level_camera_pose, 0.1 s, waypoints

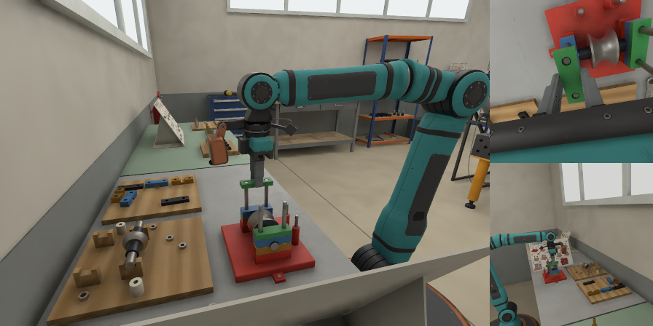R 27 264 604, 0 100 0, 25 0 -97, 27. Base. Camera 1282, 0 34 94, 100 1 0
R507566401500600500525500403027 B500500500

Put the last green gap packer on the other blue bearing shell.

R507578401500600500526500403000
